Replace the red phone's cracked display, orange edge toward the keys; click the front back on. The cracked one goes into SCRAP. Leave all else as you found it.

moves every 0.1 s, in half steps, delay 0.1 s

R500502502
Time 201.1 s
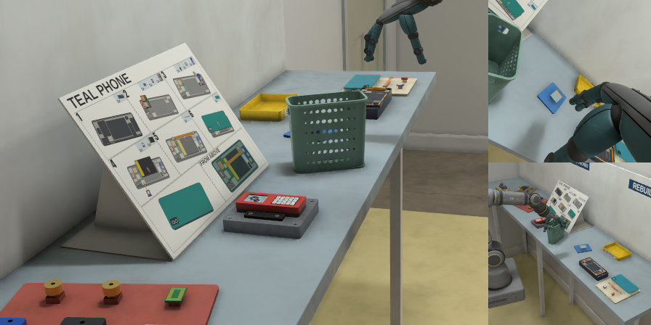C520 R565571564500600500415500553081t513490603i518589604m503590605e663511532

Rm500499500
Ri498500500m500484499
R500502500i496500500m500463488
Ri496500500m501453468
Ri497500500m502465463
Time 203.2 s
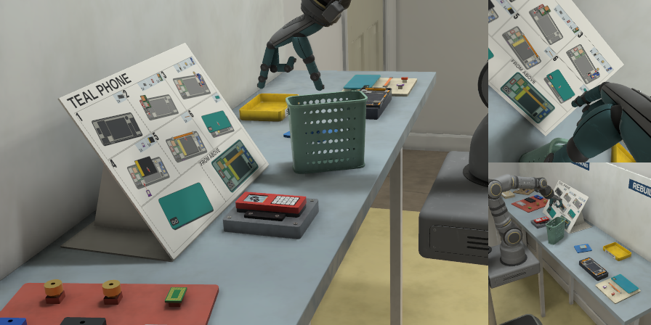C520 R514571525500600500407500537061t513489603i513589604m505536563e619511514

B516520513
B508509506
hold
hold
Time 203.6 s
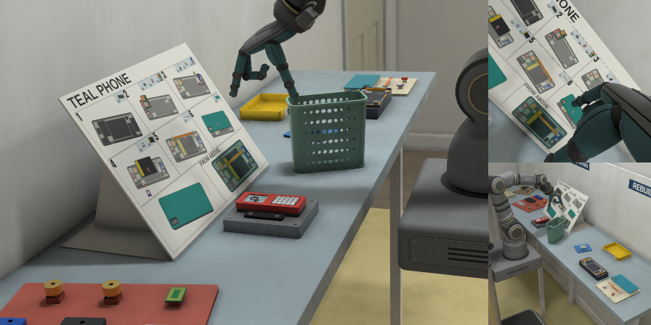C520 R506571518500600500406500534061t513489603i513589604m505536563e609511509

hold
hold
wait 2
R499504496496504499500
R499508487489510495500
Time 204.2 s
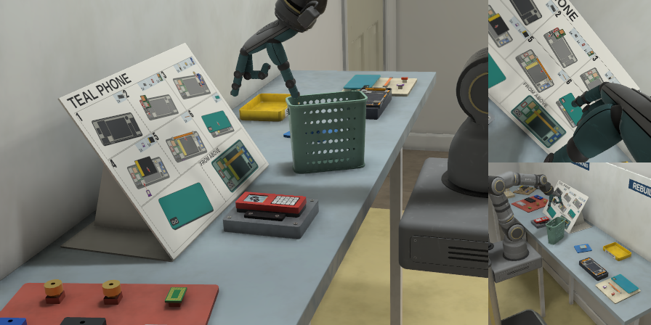C520 R506571518500600500406500534061t513489603i513589604m505536563e609511509

R499514475482518491500e481494517
R498520462475526485500e470492525
R499524452471536479500e459490528
R501530444470546475500e449492525
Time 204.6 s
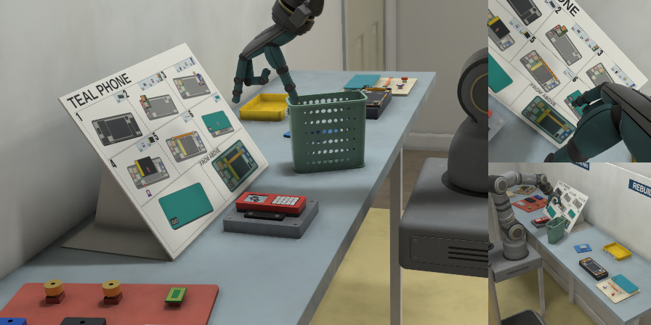C520 R506573513505599490410508542061t513489603i513589604m505536563e606510511

R503534438471556471500e440494522
R505538437478566469500e431496516
R510540436486572467500e424500506
R513542439499576468500
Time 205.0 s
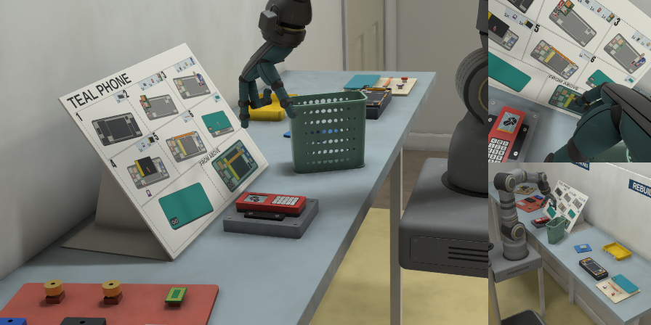C520 R507578502515594469432533566061t513489603i513589604m505536563e595509515

R516544442510580472500
R517542449521580477500e423516470
R519538453532576484500e430520460
R520532460538568492500e443522451
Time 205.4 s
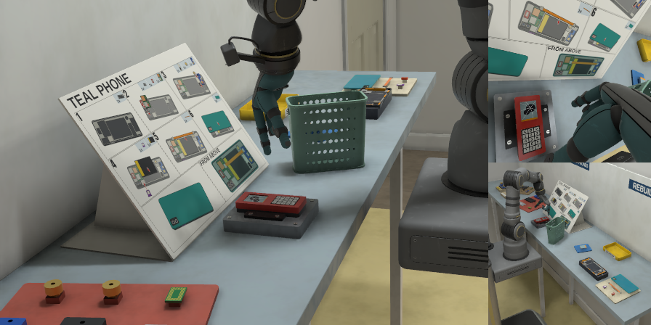C520 R510586491515592465479538590061t513489603i513589604m505536563e581511513

R520526466542560499500e453522452
R518520472540552505500e464522452
R517514478537542508500e473520457
R513510483530532511500
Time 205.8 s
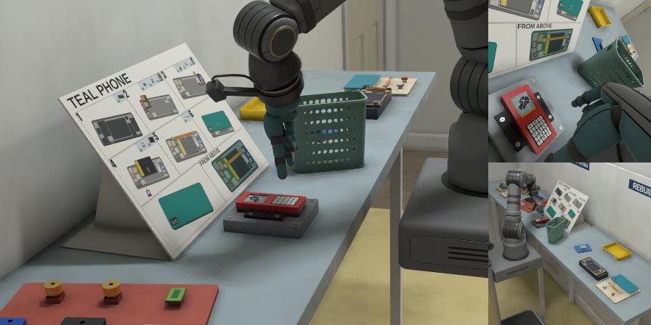C520 R513591484507599485518514597061t513489603i513589604m505536563e571515504

R509506490523520508500
R505504495511512505500
R502502499504504501500
hold
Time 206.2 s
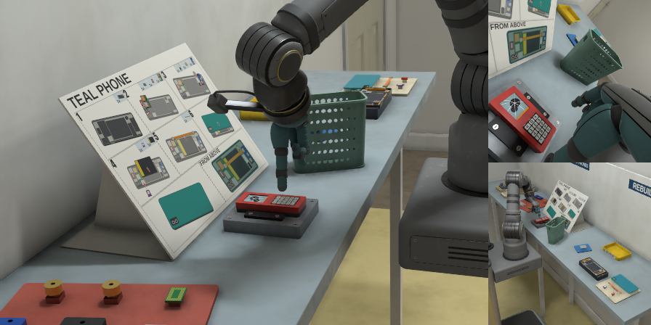C520 R515592482500600500533500594061t513489603i513589604m505536563e568517499

hold
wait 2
R499504502
hold
hold
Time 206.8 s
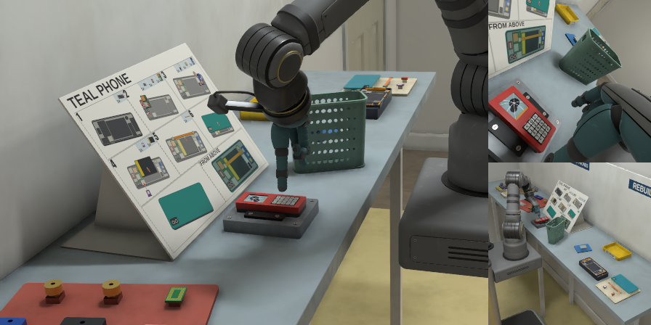C520 R515592482500600500533500594061t513489603i513589604m505536563e568517499

hold
R501506502t500502501i500498501
R501512502t500507501i500493501
R501514502t500510498i500489496
R499514502t500512494i500488491
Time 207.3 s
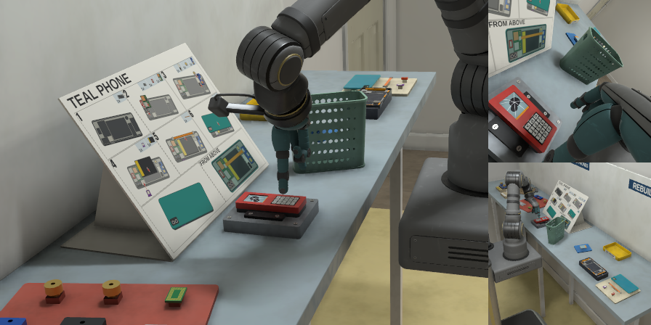C520 R515593482500600500533500594052t512494604i513581606m505536563e568517499

R500514500i500491488
R502516501i500498493
R502516501t497498492i500497495
R501514502
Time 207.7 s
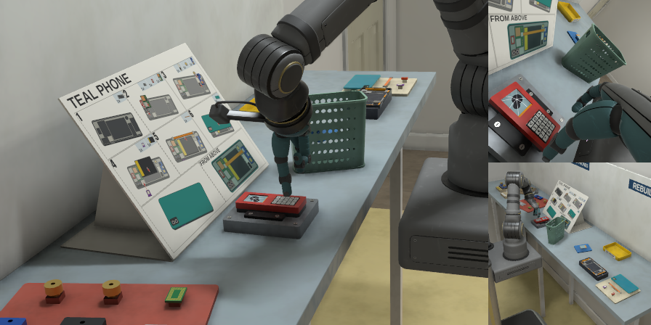C520 R515595482500600500533500594033t514509607i513572595m505536563e568518498

R501514502t499498490
R501514502t499501493
R501514502500502500500t499503500i500496499m500500499
R502514501t500500498i500500499
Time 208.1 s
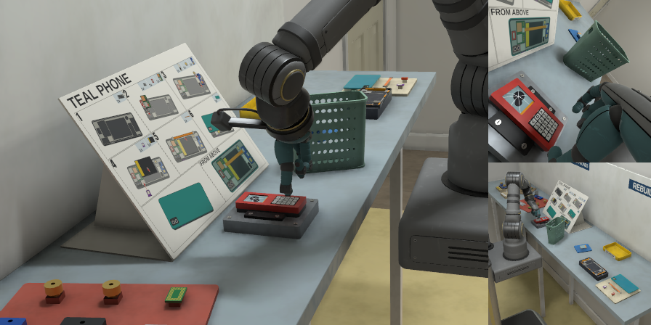C520 R515598483500600500533500594033t513507593i513570592m505536563e567518498

R502514501t500501498
R502514501t500500497
R501516502m500500501
R499518502
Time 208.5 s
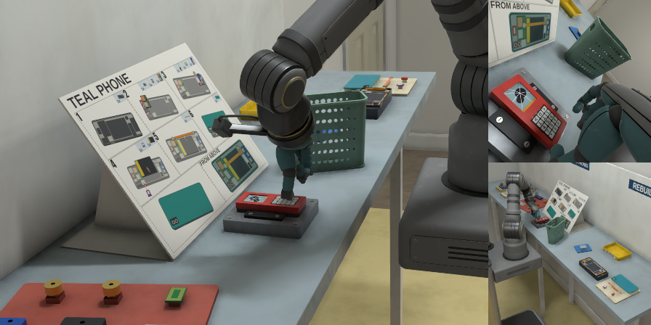C520 R516600483500600500534500594032t513509592i513570591m505536562e566518498

R499522502
R501526502
R501528502
R500528500
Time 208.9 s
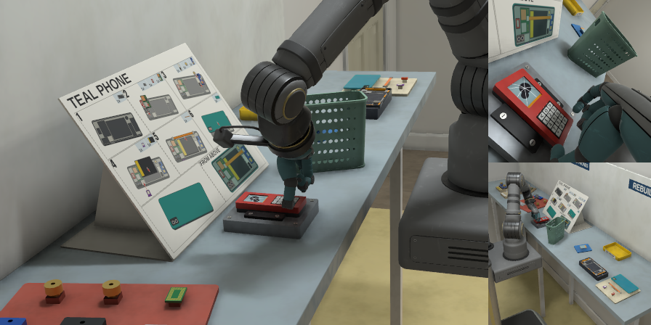C520 R516604483500600500534500594032t513508591i513570591m505536563e565519497

R500520500
hold
hold
hold
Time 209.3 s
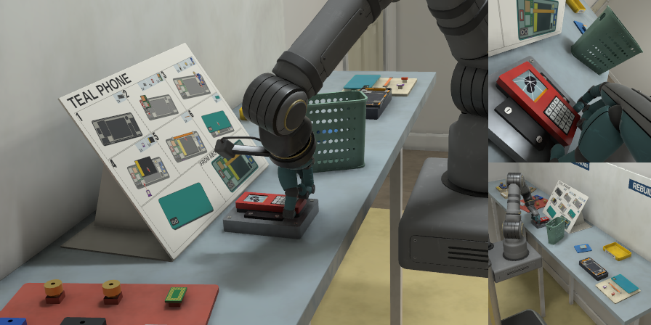C520 R516607483500600500534500594032t513508591i513570591m505536563e564520496

Rt500503499i500497500
Rt500505499i500495500
Ri500495500
Rt501505500i501495500
Rt501504500i501495500
Rt500503500i500497499m500500499
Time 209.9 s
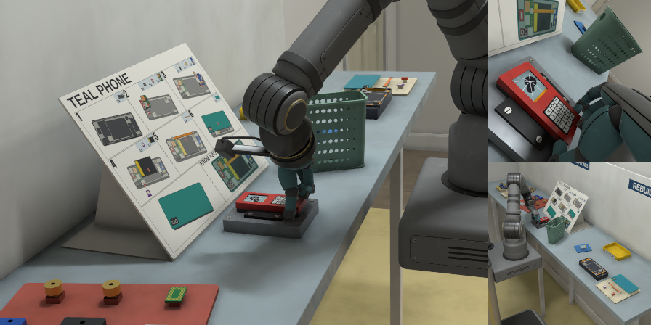C520 R516607483500600500534500594023t513514591i513564591m505536562e564520496

Rt500509498i501490496m500500498
Rt501516496i503484493m500500497
Rt502518495i503483493m500500497
Rt502519494i503482492m500500497
Rm500500497
Ri503481492
Rm500500497
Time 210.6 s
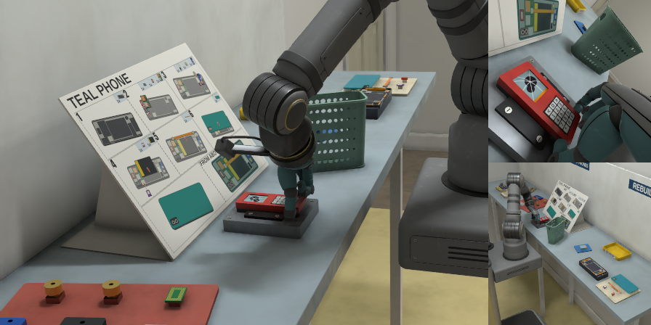C520 R516607483500600500534500594023t513515591i513564591m505537557e564520496

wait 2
R499496502m500500498
R499488502
R500470500
R498454491m500501499
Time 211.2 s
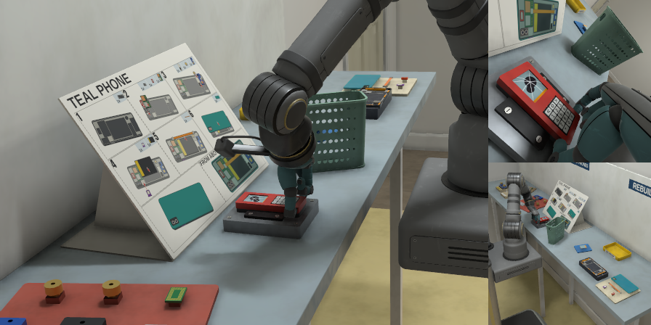C520 R516606483500600500534500594022t513515591i514563591m505537554e565520497

R494460457
R488474416
R484490386
R482502379
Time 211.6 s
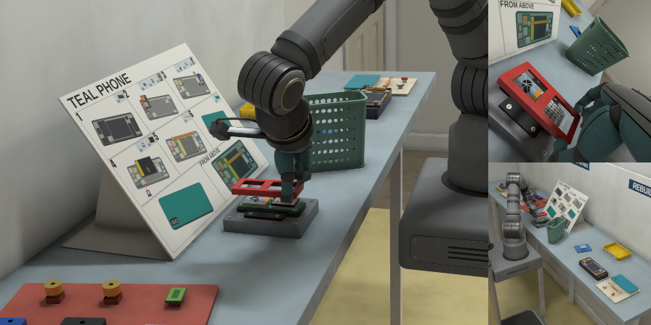C520 R514599473500600500534500594022t514515591i514563591m505537553e563523492

R484524394
R486546415499500502500
R491556450
R495554480
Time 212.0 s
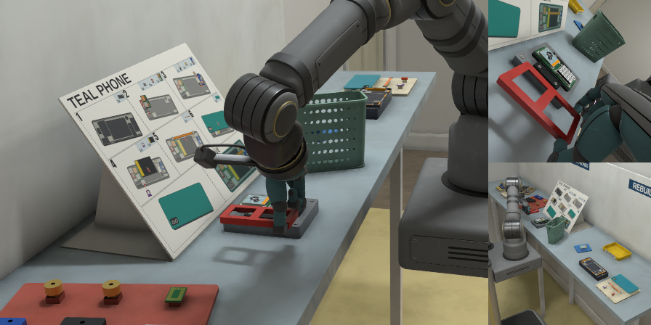C520 R512602455500600500534500594022t514515591i514563591m505538553e558532483

R501536498
hold
hold
hold
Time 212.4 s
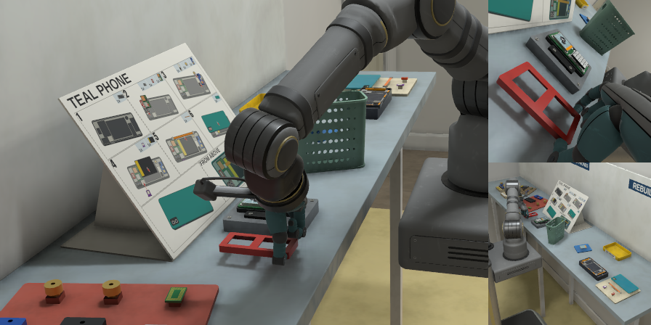C520 R512609453500600500534500594022t513515591i514563591m505538553e556536480

R499506502
R499512502
R499518502
R499518502
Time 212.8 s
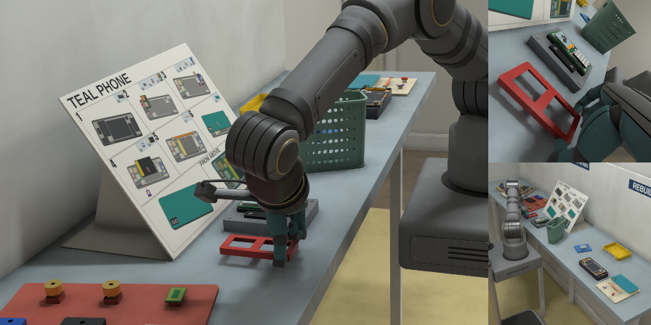C520 R512611453499600500534500594022t513515591i514563591m505538553e556537480

hold
hold
hold
R500502500t501514496i503486495
Rt500505499i501495499
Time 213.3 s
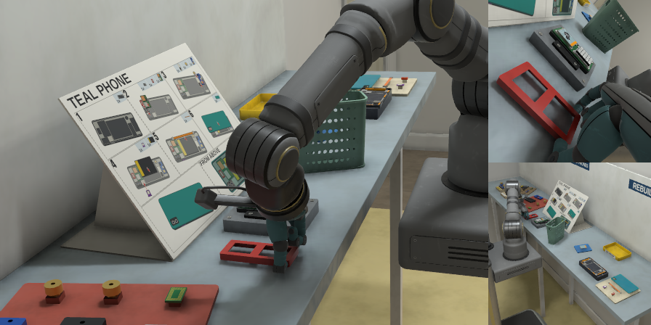C520 R511612453499600500534500594022t513515591i514563591m505538553e556537480

Rt500499500i500500501
Ri499501500
Rt500498500
Rt499498500i499501499
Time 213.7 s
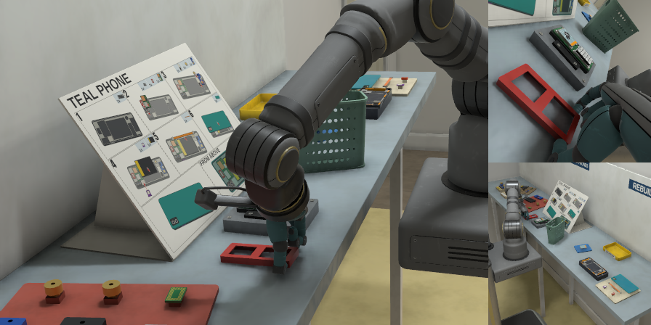C520 R511612452499600500534500594025t514514591i513565592m505538553e556537480

Rt498495500i499505499m500500501
Rt498494501i500506500m500499505
Rt500496500i500504500m500499506
Rt501499500m500499506
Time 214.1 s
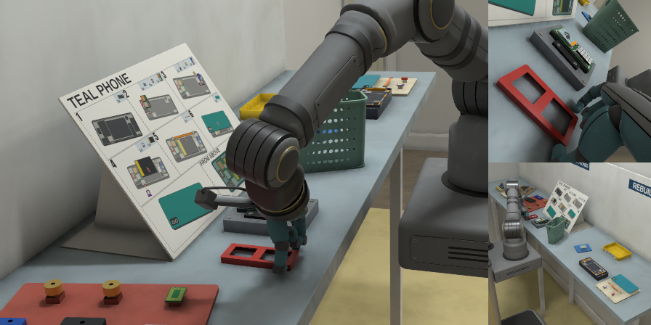C520 R511612452499600500534500594032t512508591i513570591m505537556e556537480

Rm500500504
Rm500500503
Ri500499500
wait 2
R499486502
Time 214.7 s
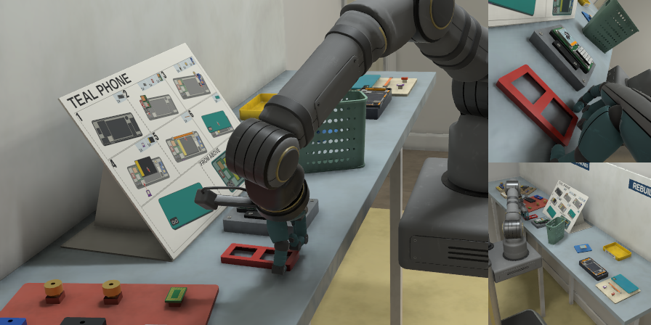C520 R511612452499600500534500594032t513508591i513570591m505536562e556537480

R499470504
R496446515
R490436535
R482448565
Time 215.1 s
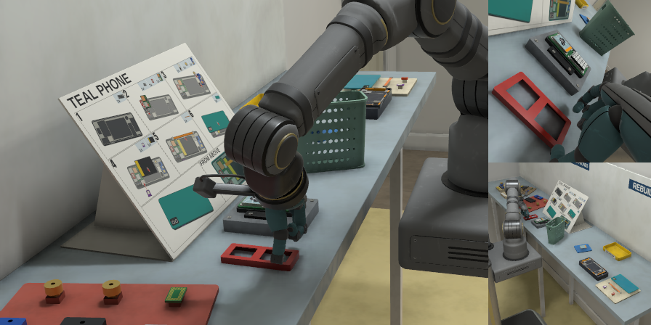C520 R511605454499600500534500594032t513508591i513570592m505536562e557533482

R475472590
R470490606
R469498610
R470502606
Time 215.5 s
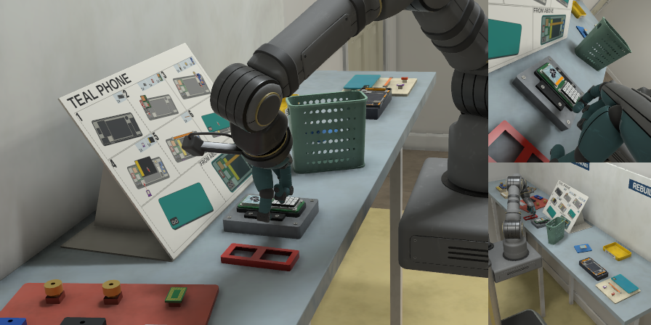C520 R507600468499600500534500594032t513508591i513570592m505536562e558528489

R472506598
R479510573
R487516546
R494514521
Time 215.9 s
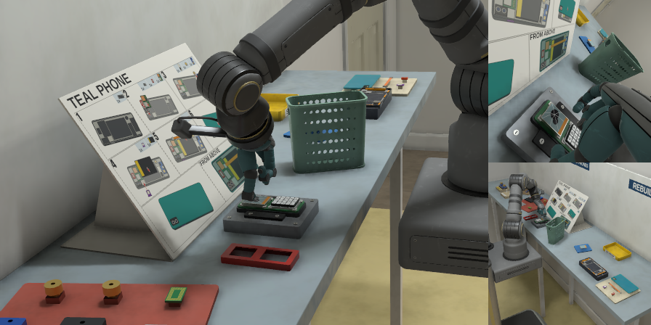C520 R502600485500600500534500594032t513508591i513570592m505536562e559524495

hold
hold
hold
R500508500t500503499i500497500
R500516500t500505499i500495500
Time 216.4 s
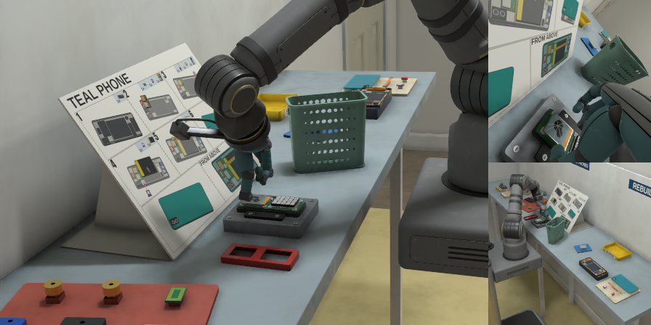C520 R501602488499600500534500594032t513508591i513570592m505536562e558524496

R500520500i500495500
R500520500499500498500i500499500
Rt501505500i501495499m500500499
Rt500501500i500499500m500500501
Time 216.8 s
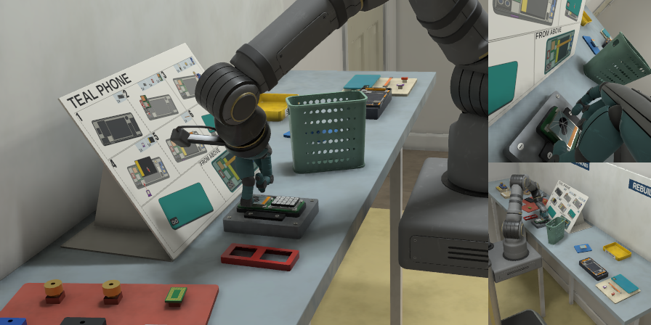C520 R501605488500600500534500594025t513513590i513565592m505536562e557525495

Rt500502500i500496499m500501500
Rt500499500i500501500m500500501
hold
Rt500501500i500498501
Rt501504500i501496500
Ri501495500
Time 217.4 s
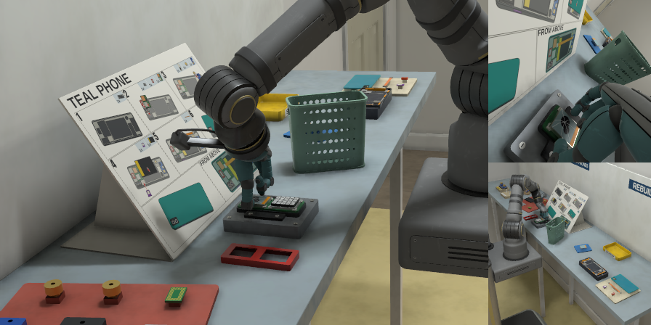C520 R501605488501600500534500594021t513515590i514562592m505536563e557525495

Rt501504500i501495500
Rt500503500i500495500
Rt500503500i499500500
Rt501503500
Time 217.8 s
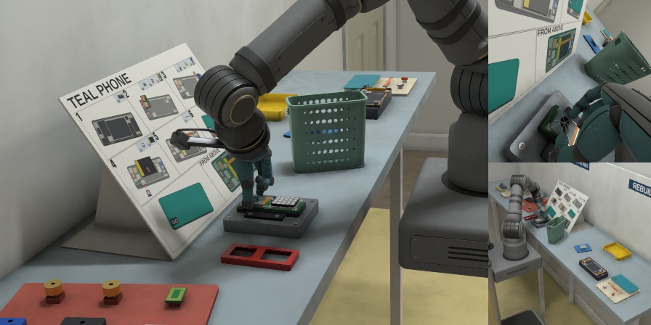C520 R501605488501600500534500594015t514520591i514558592m505536563e557525495

R500504500t500500499i500497499
Rt500501499i501494498m500500498
Rt500504498i501492497m500500497
hold
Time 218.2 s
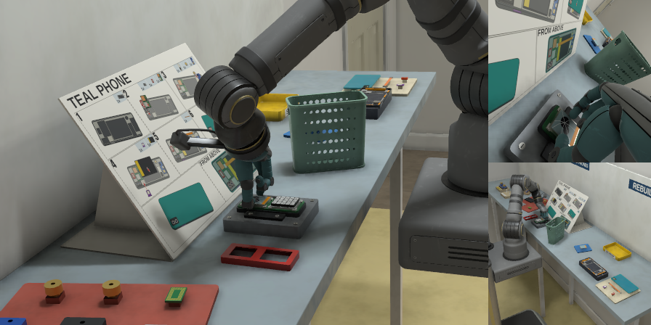C520 R501605488501600500534500594015t514520590i514558591m505536562e557525495

Rm500500497
Ri501493498m500500497
hold
Rm500500497
hold
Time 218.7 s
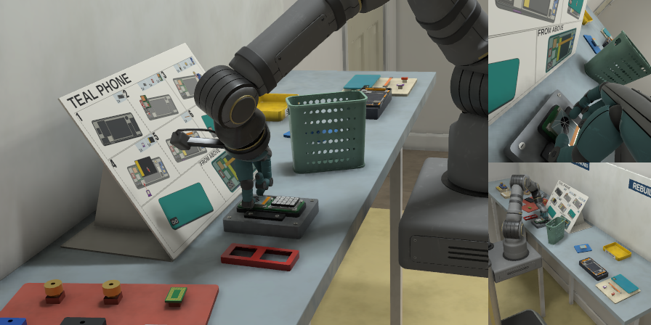C520 R501605488501600500534500594015t514520590i514558592m505536557e557525495

R500502500
R500496500m500500498
R501486502
R499468512499496502500
R496454530500492500500m500501499
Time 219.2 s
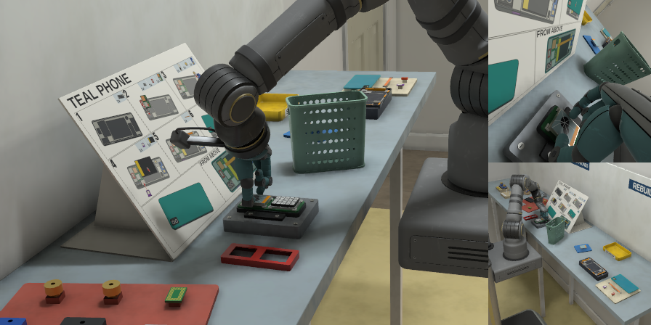C520 R501604488501600500534500594015t514520591i514558592m505537554e558525496

R492456566500486500500
R490468601500480500500
R491478622500478500500
R495480627500480500500
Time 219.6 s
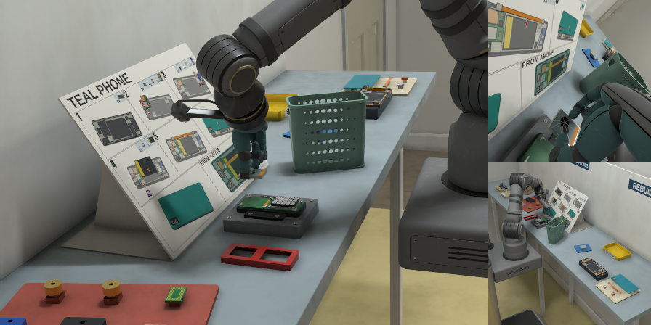C520 R500596498500600499526501596015t514520591i514558592m505537553e562520501

R498480626502484501500
R502478627502486501500
R502480627500488500500
R505482628500488500500
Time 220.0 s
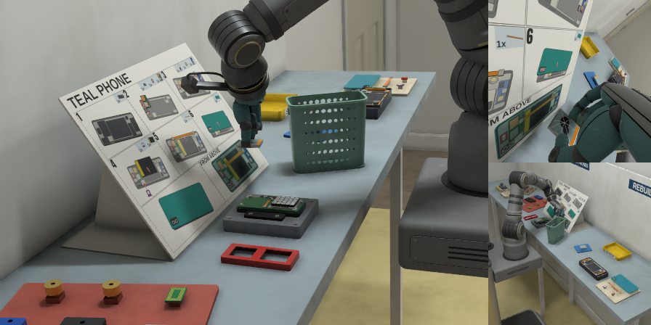C520 R499592524500600500514500599015t514520591i514558592m505537553e570514511

R507486629
R510488627502494501500
R510490627
R510492627
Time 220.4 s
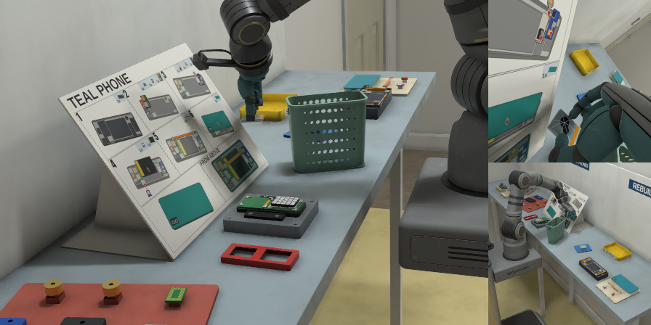C520 R501589545500600499509501600015t514520591i514558592m505537553e573512515

R510494627500498500500
R510498627
R512504628
R510510627
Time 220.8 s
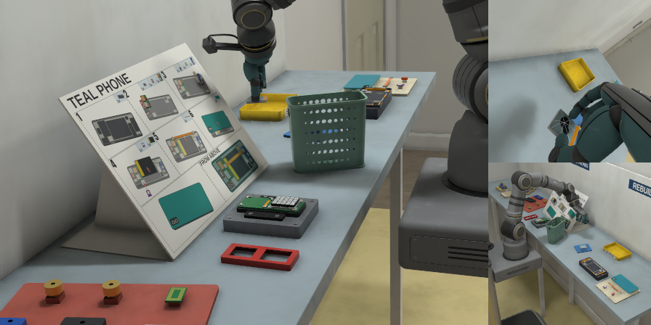C520 R503587572501600499508501600015t514520591i514558592m505537553e571513521

R510516627
R510518626
R510522626
R508526625
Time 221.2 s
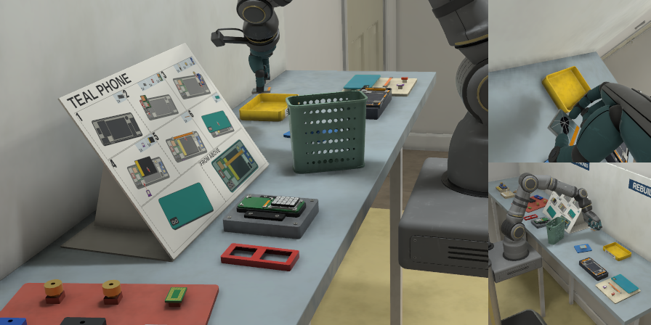C520 R505590595501600499508501600015t514520591i514558592m505537553e564517527

R506530626
R507532624
R506538618501498502500
R506542605
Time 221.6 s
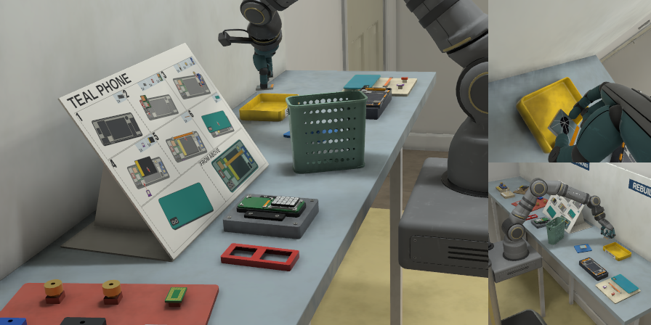C520 R506594616501600499508501600015t514520591i514558592m505537553e558523536

R503548571
R500546535
R499532510
hold
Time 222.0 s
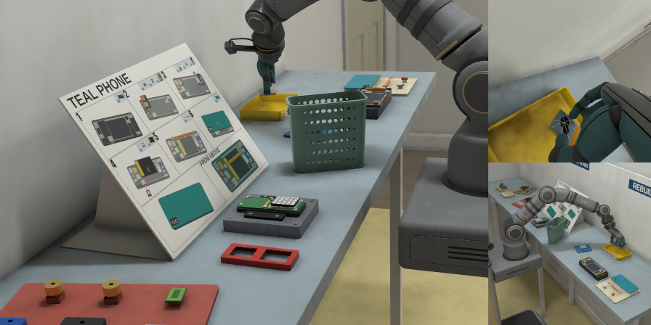C520 R507602630500600499507501600015t514520591i514558592m505537553e554531546

R500506500t499504498m500500499
hold
hold
hold
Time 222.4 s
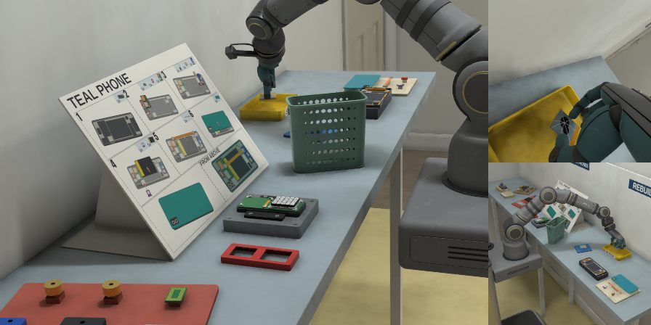C520 R507604631500600500507500600015t514520591i514558592m505537553e553532546

hold
hold
R501502498
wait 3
R502518501
R503534503
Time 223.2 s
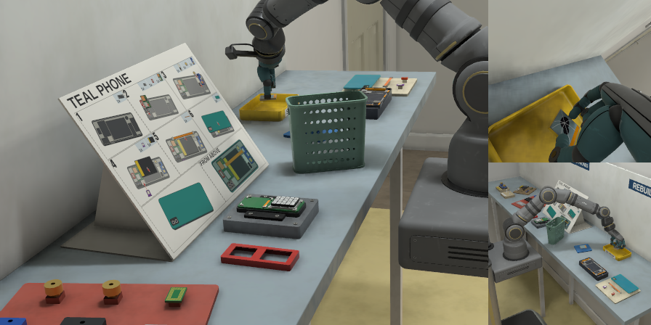C520 R507604630500600500507500600015t514520591i514558592m505537552e554532546

R503544503
R502538501
R500524500
hold
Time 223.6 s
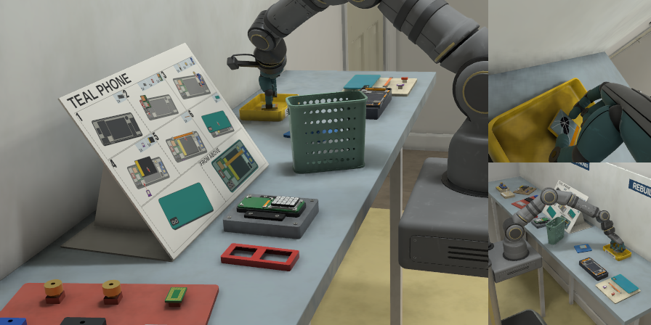C520 R507610631500600500507500600015t514520591i514558592m505537552e552534546

hold
hold
Rt500502499i501496498
Rt500499500i500499500
Ri500501500
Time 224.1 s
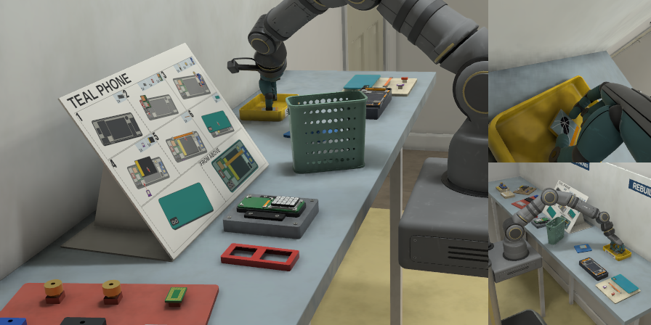C520 R507611631500600500507500600015t514520591i514558592m505537552e552534546

Rt500498500i500502500
Rt500497500i500503500
Rt499495500i499506500m500499504
Rt500496500m500500505
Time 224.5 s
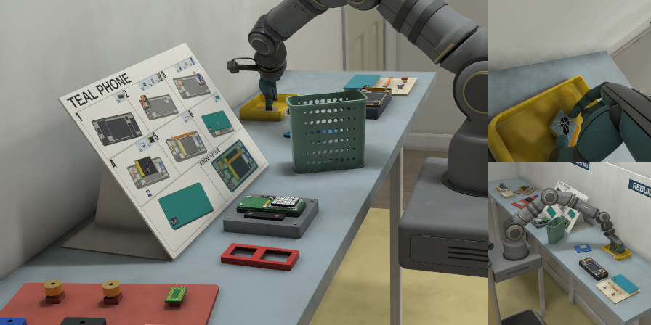C520 R507611631500600500507500600019t513517591i514560592m505537552e552534546

Rt500498500m500501506
Rm500500505
Rm500500504
Rm500499503
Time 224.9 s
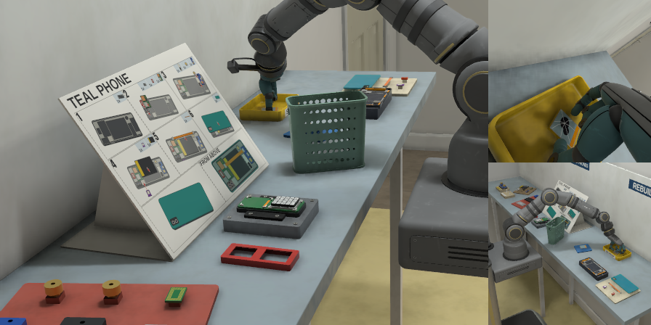C520 R507611631500600500507500600024t513514591i513564592m505537559e552534546

hold
hold
R500484500m500500501
R501462496
R509438482500508500500
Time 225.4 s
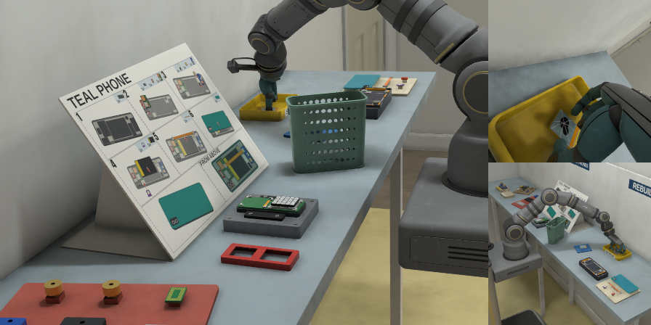C520 R507609631500600500507500600023t513514591i513564592m505536562e553533546

R519428462500516500500
R534446433500528500500
R542472408500538500500
R551494394499544498500
